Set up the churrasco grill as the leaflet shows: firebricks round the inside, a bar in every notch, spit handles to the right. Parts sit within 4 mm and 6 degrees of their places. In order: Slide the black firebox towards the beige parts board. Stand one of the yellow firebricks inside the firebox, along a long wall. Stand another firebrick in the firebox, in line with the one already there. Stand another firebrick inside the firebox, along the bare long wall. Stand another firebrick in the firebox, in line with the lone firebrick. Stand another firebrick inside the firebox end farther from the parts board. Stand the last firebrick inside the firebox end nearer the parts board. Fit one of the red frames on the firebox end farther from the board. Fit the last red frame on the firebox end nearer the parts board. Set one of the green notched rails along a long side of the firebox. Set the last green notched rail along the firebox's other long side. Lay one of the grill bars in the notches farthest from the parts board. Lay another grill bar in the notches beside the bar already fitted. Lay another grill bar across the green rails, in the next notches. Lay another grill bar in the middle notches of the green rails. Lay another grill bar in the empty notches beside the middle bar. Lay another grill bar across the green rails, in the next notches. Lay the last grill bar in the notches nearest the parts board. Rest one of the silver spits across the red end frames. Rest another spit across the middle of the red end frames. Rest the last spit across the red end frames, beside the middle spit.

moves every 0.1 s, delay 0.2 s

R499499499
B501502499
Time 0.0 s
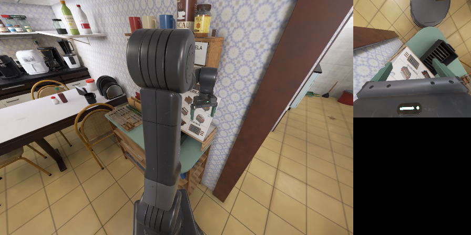C538 R539603386500600500403500476110e498512310

B503506496
B505512491
R498500500 B508518487
B511524483
B514529479
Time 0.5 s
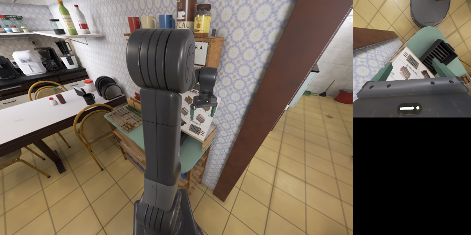C538 R539603386500600500403500477110e497512310

B516534475
B519539471
B521544468
B523548465
B525551463
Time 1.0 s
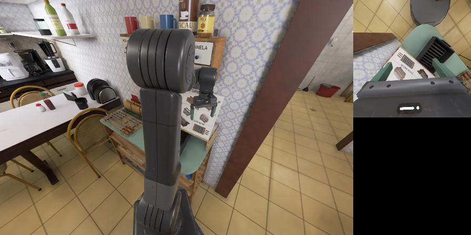C538 R539603386500600500403500476110e500512309

B527555460
B528558458
B530560456
B531561454
B532563453
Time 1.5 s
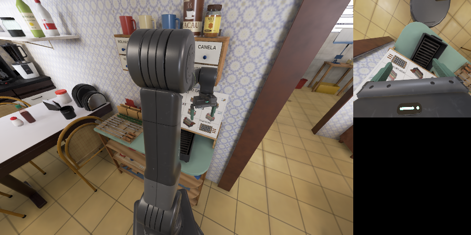C538 R539603386500600500403500476110e498512310

B532564453
B532564453
B532564453
B531563454
B530562455
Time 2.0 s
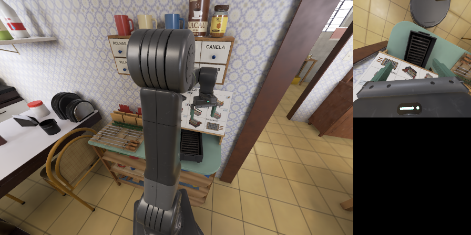C538 R539603386500600500403500477110e501512309

B530560456
B529557458
B527554460
B525551462
B523548465
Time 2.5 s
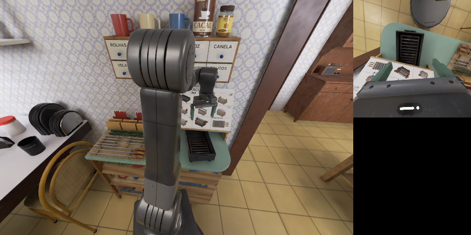C538 R539603386500600500403500477110e501512309

B521544468
B518539472
B516534475
B514528479
B511523483
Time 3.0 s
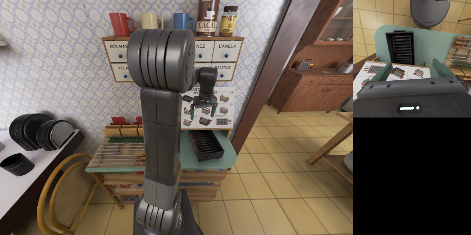C538 R539603386500600500403500477110e498512310

B508518487
B505512491
B502506496
hold
hold
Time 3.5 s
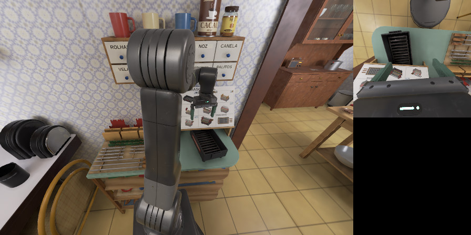C538 R539603386500600500403500477110e499512310

hold
hold
R500501499
R504508497500501500500
R509516494500503500500
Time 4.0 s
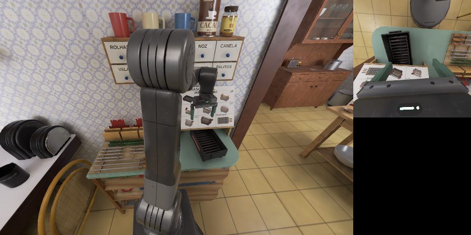C538 R539603386500600500403500476110e498512310

R515526491500505500500
R520534488500507500500
R522538487500507500500
R523539487500507499500
R523539486500507499500
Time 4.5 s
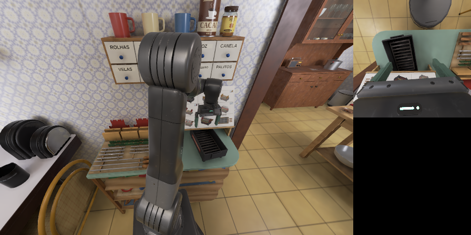C538 R548619381499600500401499486110e503514315

R523539486501508500500
R522539487501508500500
R522539487500507499500
R520538488500506499500
R517537489500506499500
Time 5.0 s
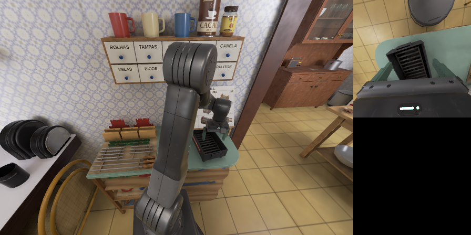C538 R561641374500600500400500501110e514520325

R511530492500504499500
R505520496500502500500
R501509498
R500502499
hold
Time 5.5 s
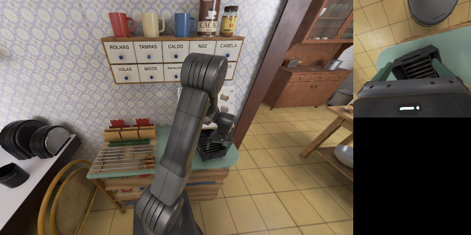C538 R567655371500600500400500507110e522526333

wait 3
R499499499
hold
R499499499
hold
R499499499
R499501499
R499510499
R499519499500501499500
R499523499
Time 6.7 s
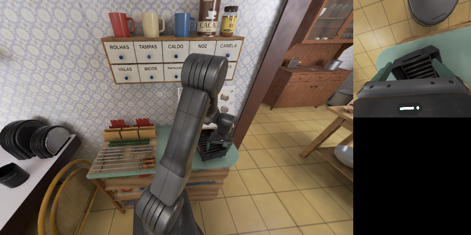C538 R567657371500600500400500507110e523526334

R499520499501500500500
R500512500501497500500
R500504500500494500500
R500500500500492500500
R501499499500491500500
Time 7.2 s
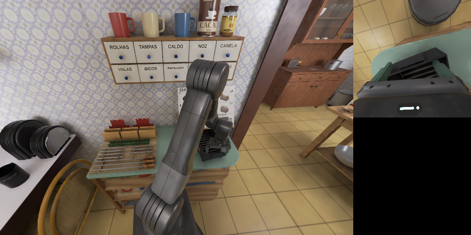C538 R567666371500600500400500503110e526531339

R501499499500490500500
R501499500500488500500
R501499500500484500500
R501499500500481500500
R501499500500478499500
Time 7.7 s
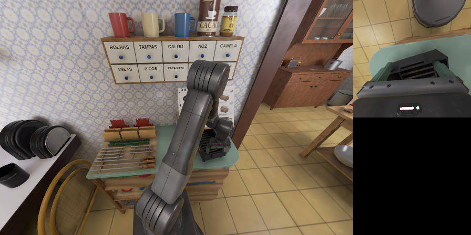C538 R568666371500600500400500494110e527531339

R502499500500476499500
R503499500500475500500
R504499500500474499500
R504499500500473499500
R505499499501474499500
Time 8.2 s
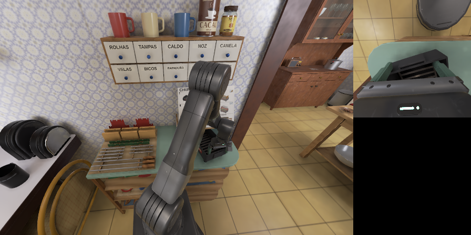C538 R571666372500600500402500480110e528532339

R505499499500474499500
R505498499500473499500
R506498500500472500500
R506498500500472500500
R506498500500472500500
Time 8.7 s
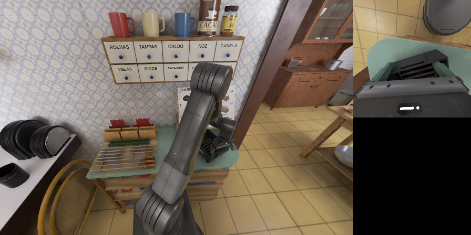C538 R574666374500600501407501463110e530533339

R505499500500472499500
R505499500500472500500
R506499500500472500500
R506499500500473499500
R506499500500474499500
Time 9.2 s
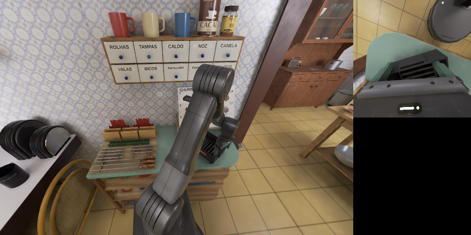C538 R578666376500600500417500445110e532535340

R507499501500474500500
R507499501500474500500
R506499501500474500500
R507499502500473499500
R507499502500474499500
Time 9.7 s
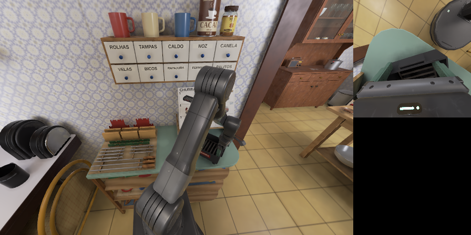C538 R581666378500600500429500430110e533536342

R507499502500475499500
R507499503500474500500
R507499504501474499500
R507499503501476499500
R507499503500477499500
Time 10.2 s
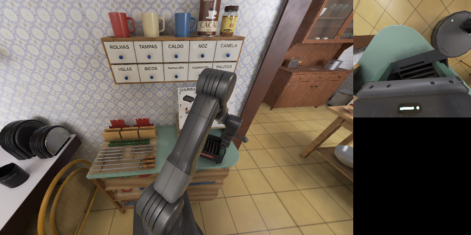C538 R584666381500600500444500417110e535538343

R505499501500481500500
R503499499500484500500
hold
hold
R500499498500496500500
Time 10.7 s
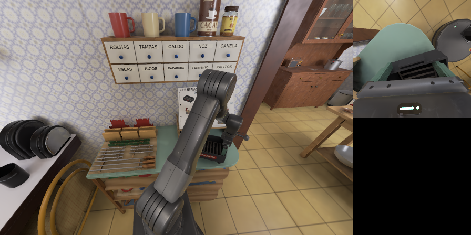C538 R585666382500600501452500412110e536539344

R499497499500503500500
R499486500500502500500
R497474500500499499460
R492466501500502499460
R487464503500508500460
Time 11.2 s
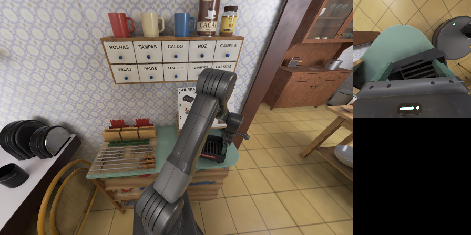C538 R585660383500600501448501415110e533536342

R480470505500513501460
R474478507500517500462
R470485508500519500500
R469490508500519500500
R469493508500519501500
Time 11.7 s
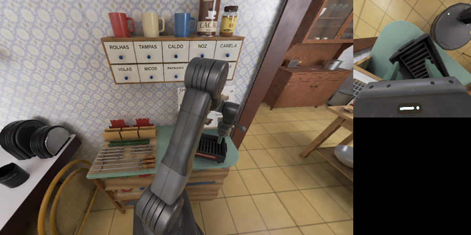C538 R573646386501600501427501431070e522528336

R468495508500518501500
R467497508500518500500
R466499508500519500500
R466500508500519500500
R466501508500519501500
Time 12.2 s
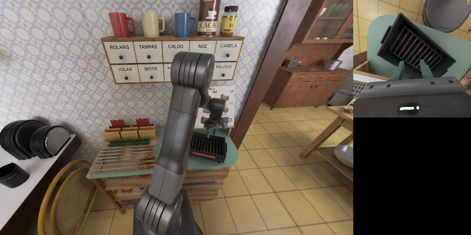C538 R556644391501600500408501462042e513524335

R465503508500519501500
R464505508501518500500
R464507508501518500500
R465509508500519500500
R465512508500519501500
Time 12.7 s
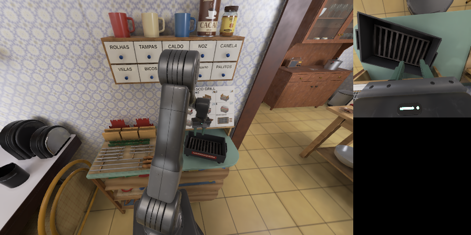C538 R537647396501600500400501497042e504524337

R466515508500518501500
R474516506500514500500
R483514503501509500500
R491508501
R497502499
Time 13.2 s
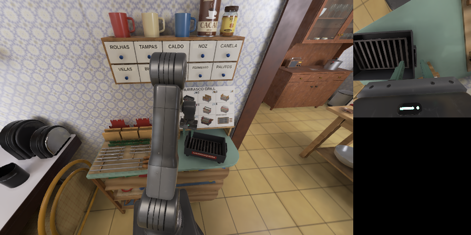C538 R522655400501600500403501526042e498526343

R500499499500500500500
R500499499
hold
R500501499
R500508499
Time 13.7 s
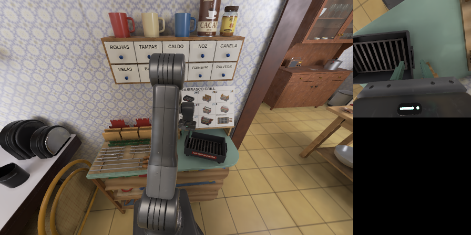C538 R521655400501600500404501526042e497527344

R500515499
R500521499
R500522499
R500519499
R500514499
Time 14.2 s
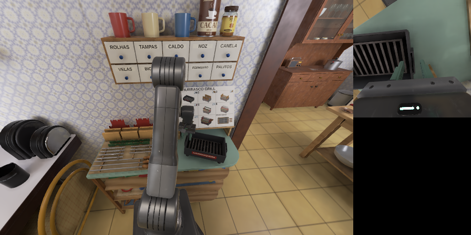C538 R521665400501600500404501526042e498531350

R500508498
hold
hold
R500499499500500501460
R500499499500500501460
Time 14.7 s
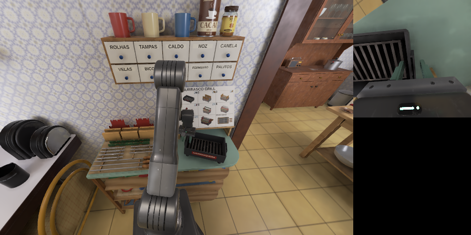C538 R521669400501600500404501526042e499533352

R499499499500500500460
R499499499
R500499499500500500475
hold
hold
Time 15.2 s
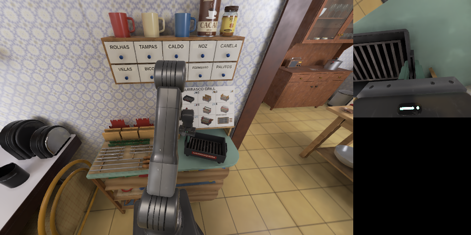C538 R521669400500600500403500526014e499533352

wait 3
R494500493500497500500
R488500487500493500500
R481500480500490500500
R477500476499489500500
R476500476499488500500
R477499477499489500500
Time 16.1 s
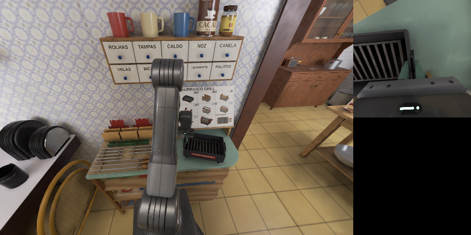C538 R516669394500600501401500515014e495531349

R478499478499490500500
R478499478499491500500
R477499477499491500500
R477499476498492500500
R475499476498492500500
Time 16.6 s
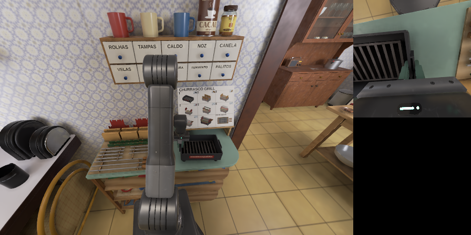C538 R507669385500600502400500495014e490528345

R473499478499492500500
R500499499500500500500
hold
hold
hold
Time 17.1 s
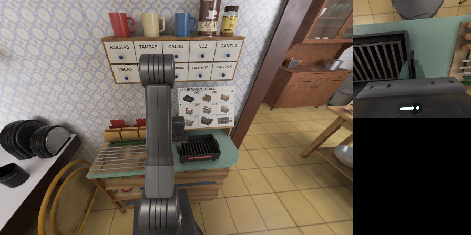C538 R506669383500600501401500490014e490527344

hold
R492497494500498500500
R486496489499495499500
R482495484499492499500
R480495481499491500500
R478495483500493499500
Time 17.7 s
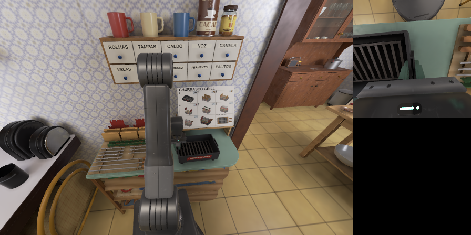C538 R502669380500600501401500484014e487526342

R476495487500496499500
R474496493500499500500
R473496497500503500500
R471496499500504500500
R471496501500505500500
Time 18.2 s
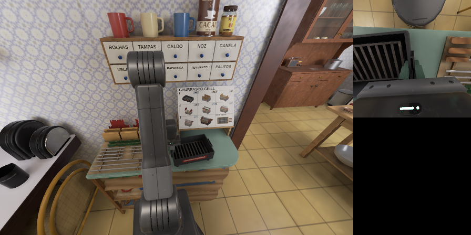C538 R491668376500600500402500480014e481525340

R470497502500505500500
R472498503501505500500
R473499504501505500500
R475501504501504500500
R482501503
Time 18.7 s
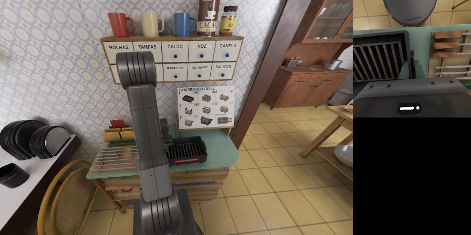C538 R481668377500600500401500489014e474525339

hold
hold
R497500501501500500500
R499500500500500500516
hold
